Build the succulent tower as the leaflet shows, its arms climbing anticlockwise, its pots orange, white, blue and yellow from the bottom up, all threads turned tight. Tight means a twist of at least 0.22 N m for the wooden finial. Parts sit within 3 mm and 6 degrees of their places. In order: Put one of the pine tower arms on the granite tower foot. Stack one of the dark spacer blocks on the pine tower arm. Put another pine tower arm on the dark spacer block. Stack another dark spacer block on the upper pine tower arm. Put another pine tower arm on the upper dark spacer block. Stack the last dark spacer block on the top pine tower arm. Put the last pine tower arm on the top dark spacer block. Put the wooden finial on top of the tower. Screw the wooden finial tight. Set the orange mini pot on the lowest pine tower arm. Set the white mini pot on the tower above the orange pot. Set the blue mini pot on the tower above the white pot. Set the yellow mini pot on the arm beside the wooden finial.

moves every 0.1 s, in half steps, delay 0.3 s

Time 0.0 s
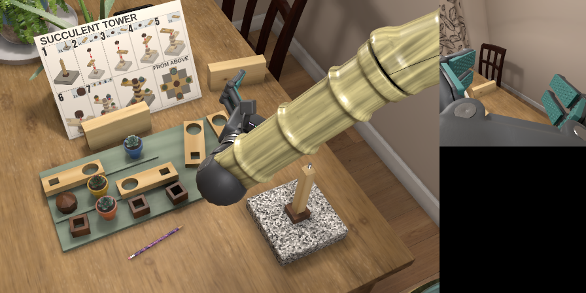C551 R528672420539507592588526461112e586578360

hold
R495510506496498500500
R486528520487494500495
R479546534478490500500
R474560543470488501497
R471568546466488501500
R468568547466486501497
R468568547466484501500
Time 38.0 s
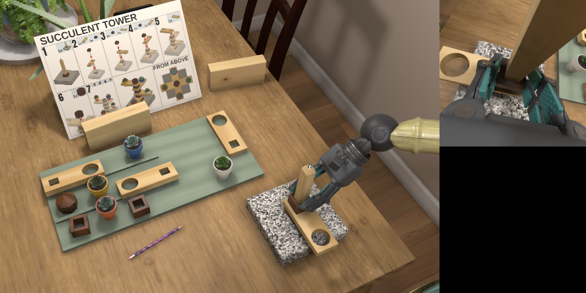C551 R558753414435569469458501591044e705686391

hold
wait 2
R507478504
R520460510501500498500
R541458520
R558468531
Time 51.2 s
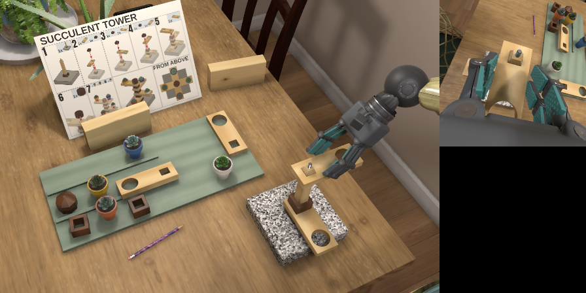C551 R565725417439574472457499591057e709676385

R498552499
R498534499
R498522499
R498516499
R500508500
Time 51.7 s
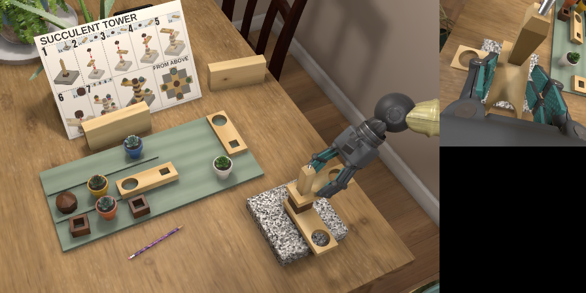C551 R565742417439574472457500591057e708679387

hold
hold
R498500499500500500500
hold
hold
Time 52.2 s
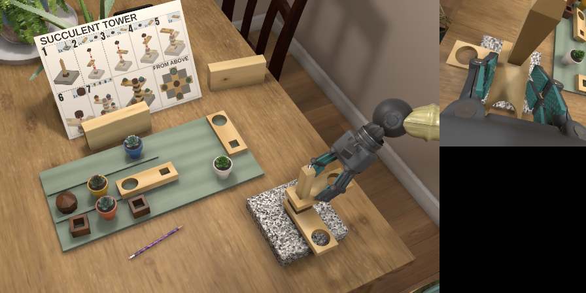C551 R565745417438573471457500591057e708680387

hold
hold
hold
hold
hold
R498500499500500500513
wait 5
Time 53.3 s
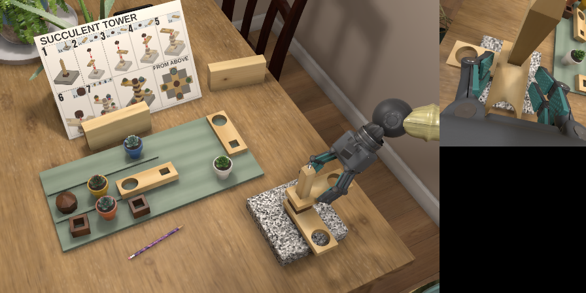C551 R564745417438573471458500591070e708680387

R500478500
R500458500501500498500
R499448497
R497444496
R498442499
R500442500
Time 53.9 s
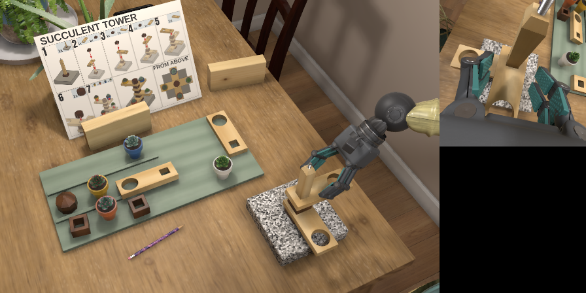C551 R565738417439574472458499591070e709678386

R501442498
R499442497
R496442498
R496440498
R492438498
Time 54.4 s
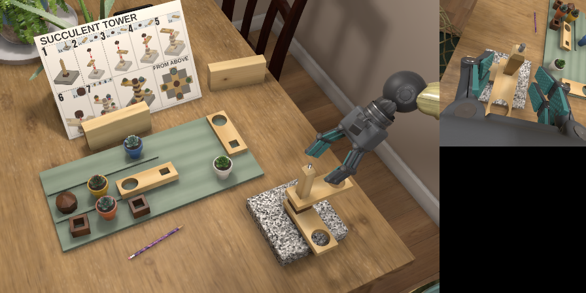C551 R565722417439574472458499591070e710675385

R485438499
R462450499
R437464501499498502500
R414492503
R401518503499500502495
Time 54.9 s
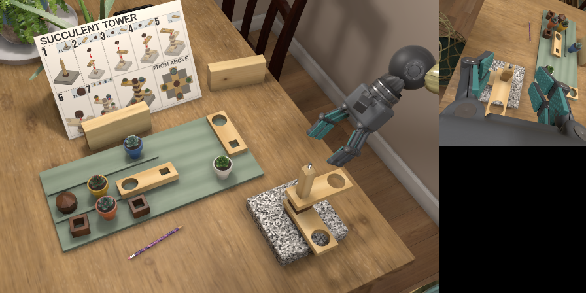C551 R561706417439574472458499591070e706669387

R396532503498500504500
R396538503498500504491
R399542502
R401546503501502503495
R402550501
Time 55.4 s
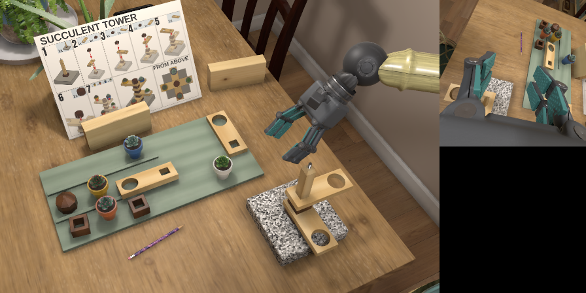C551 R535710419438573470456500590058e685661403

R403552502501500503500
R404554505498500504500
R404556505
R408558502501502503500
R408560502501502503497
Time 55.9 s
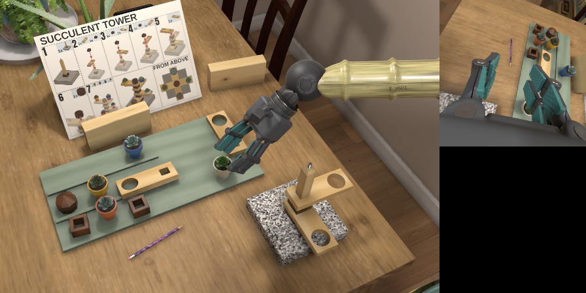C551 R508723419438572469456501590053e660661416

R410562503
R411566504501500503500
R414568503
R416568504501502503500
R420564503501502503500
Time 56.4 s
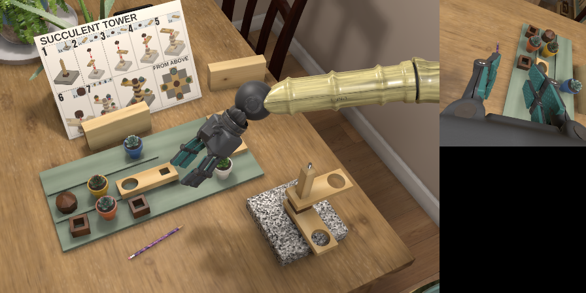C551 R482740420437571468456500590050e634668424

R426560502
R444548501
R463532502501502503500
R484514501
R497504501
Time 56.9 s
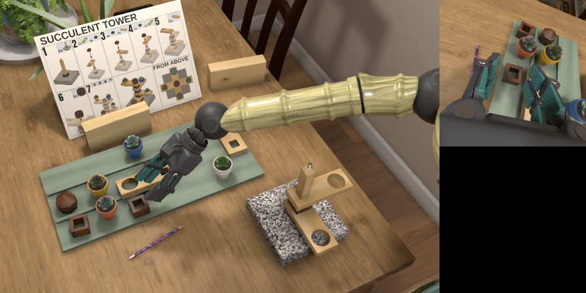C551 R462756421436570468456500590050e613679427

R502500501500500500500
hold
hold
hold
hold
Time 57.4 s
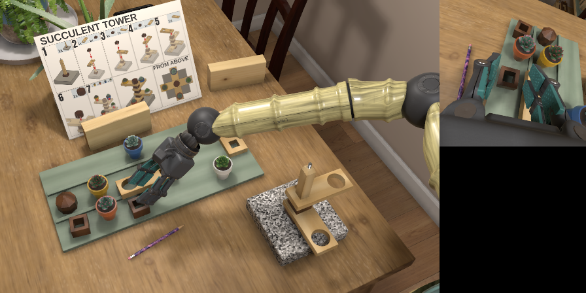C551 R460758421435569469456500590050e611681427

R492516494
R485532490500498500500
R487540494e478518500
R495536497e487516500
R499530497
R500526500
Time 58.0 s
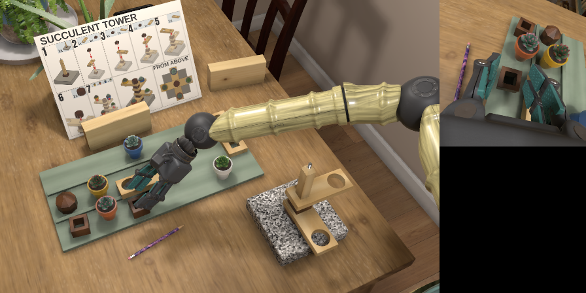C551 R458764420435569468455500589050e608684427

R499520502
R500516500
R501508498
hold
hold
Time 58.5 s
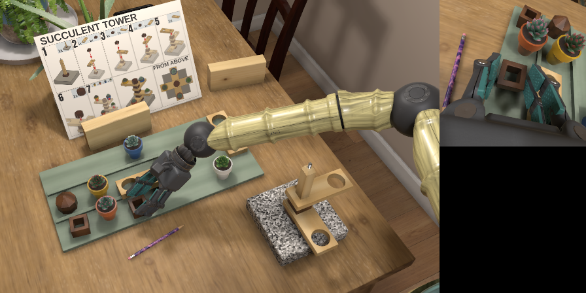C551 R458771420435569468455500590050e607689427

R498500499500500500460
R498500499500500500460
R500500500500500500460
R500500500500500500490
R500500500500500500490
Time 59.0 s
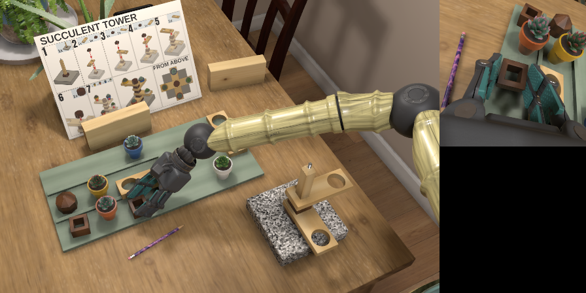C551 R458771420435569468456500590044e607689427

R500500500500500500490
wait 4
R500478500
R503456499
R511436496
R520428496
R540422495e544442497
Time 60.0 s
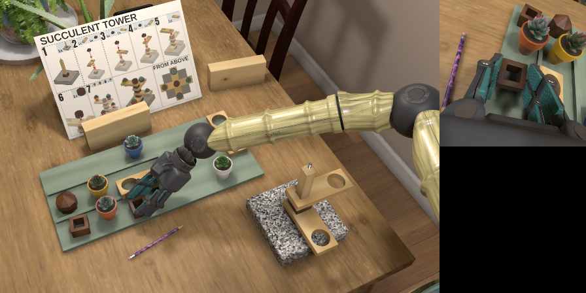C551 R458768420435569468456500590043e608686427

R558418495e561436494
R568414493e573444491
R571416492e579458489
R573422491
R575424492498500499500
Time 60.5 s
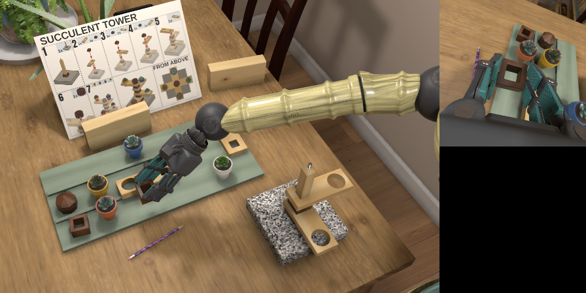C551 R468747419435569469456499590043e623671426

R580426492
R585430490
R587436491
R588440492
R593444492
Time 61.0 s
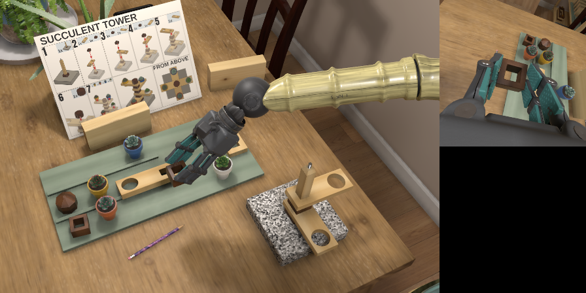C551 R489726417435569469457499590043e647661420

R596446491501500498500
R598454490
R601462489498500499500
R603474490
R605484491
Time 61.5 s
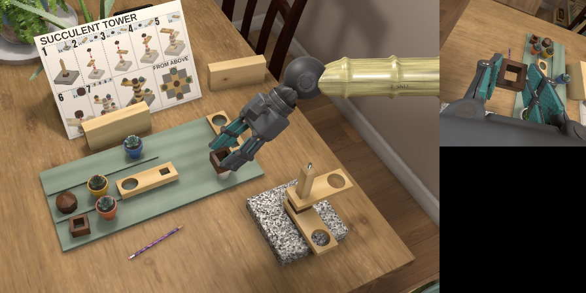C551 R515710414435569470457499590043e673659410

R602490492
R594496490
R571500492
R546500496
R521502497
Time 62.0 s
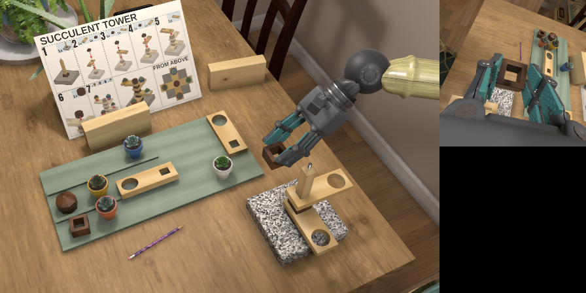C551 R543705412434569470458499591043e698667395

R505500498
hold
hold
R517508511500502500500
R533518518
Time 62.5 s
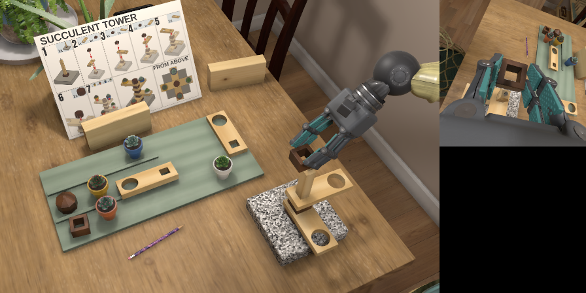C551 R552705411435569469457500590043e703669391

R529528514
R515536510499502497500
R503532504
R498524499
R501522498
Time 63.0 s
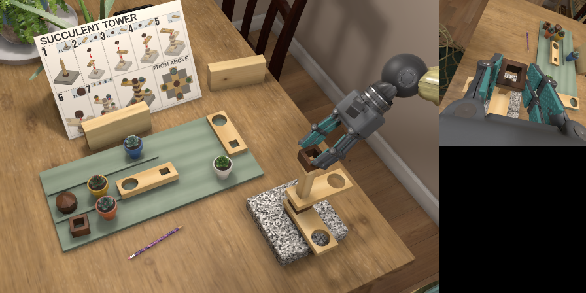C551 R558711414435569470458501591043e707672388

R500524500
R497528501
R498534499
R500550500
R500566500
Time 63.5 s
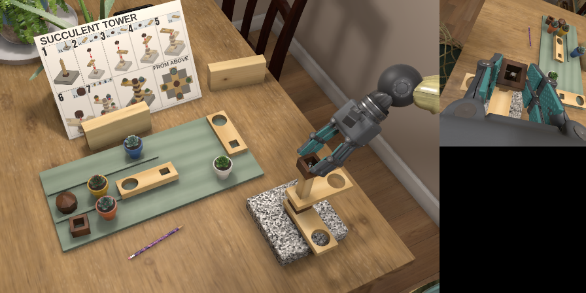C551 R557718414435569470458501591043e707674388

R500572500
R500568500
R500550500
R500532500
R500520500
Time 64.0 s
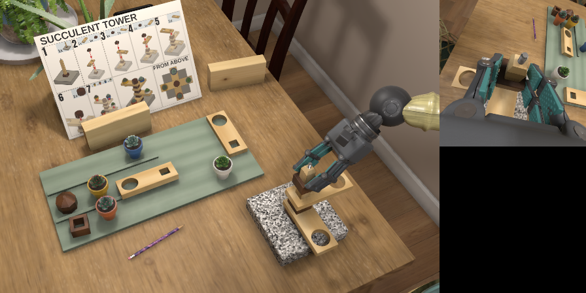C551 R557735414435569469458501591043e706678389

R500516500
hold
R500502500
hold
hold
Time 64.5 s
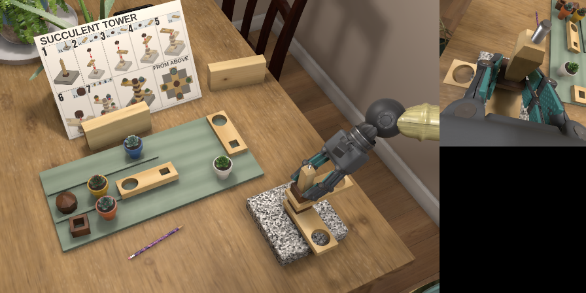C551 R557741414435569470458501591043e706679390

R500500500500500500500
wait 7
R498500499500500500513
hold
hold
hold
hold
hold
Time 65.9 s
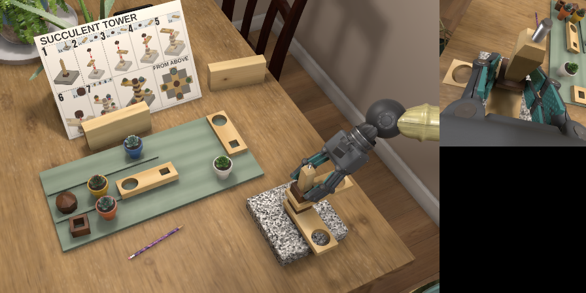C551 R557741414434569469458501591057e706679390

R518494509501500498500
R539490521
R544486537502506496500
R538488554501514494500
R517490570503524490500
R497494579503530488500
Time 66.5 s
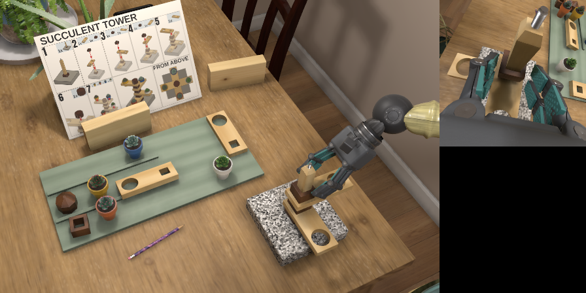C551 R564739419435570471460500592057e710680386

R487498581503534486500
R483500581503536486504
R478500578503536486500
R473504574503536486509
R468508569503536486500
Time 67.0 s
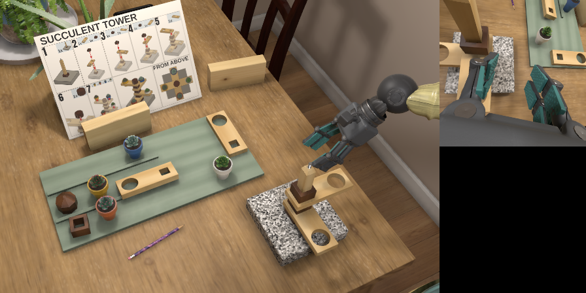C551 R565738440438578490487502599058e705675389

R464512565501534485505
R460512563501534485500e434464544
R458514559498536486503e430468544
R455516556498536486500
R453520555496536485500
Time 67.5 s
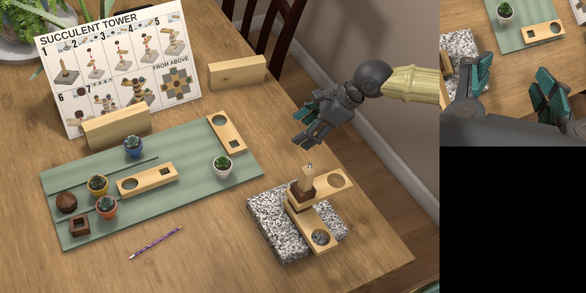C551 R557741459450586509519502598072e691666400

R450522553495536487500
R447522550495536487500
R442526545493534488500
R438528541493534488500
R434532539493536488500
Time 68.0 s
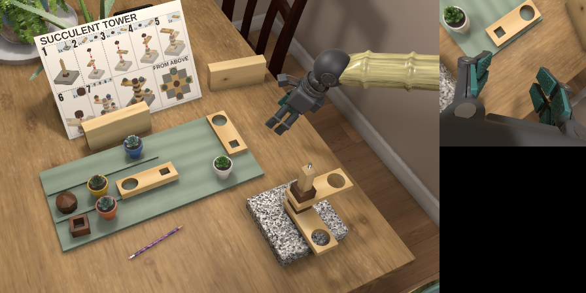C551 R545746474466592518551501586075e667657412

R430534535492536489500
R427538531491534491500
R423538529491534491500
R424540528489534490500
R426538524491532491500
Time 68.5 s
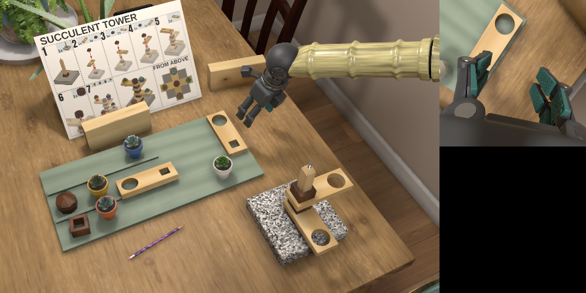C551 R527755485483597518576502565075e636656421

R440530518495526493500
R460520509495518496500
R480510504
hold
hold
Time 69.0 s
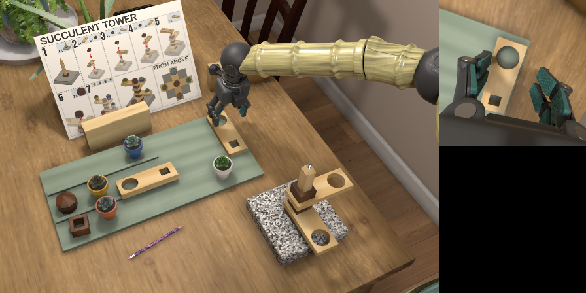C551 R511764491494599513591500542075e609663425

hold
R495514497
R491530496
R493536496
R496530498
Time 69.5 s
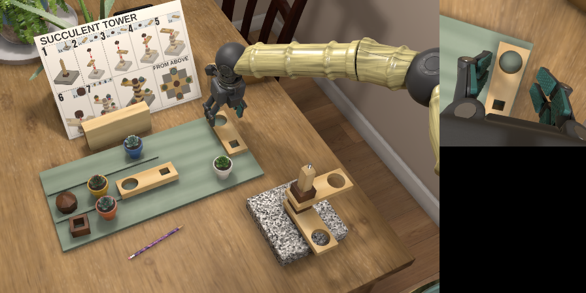C551 R509766491494599513591500542075e607664425

R498520499
R498514499
R500508500
hold
R501500498500500500460
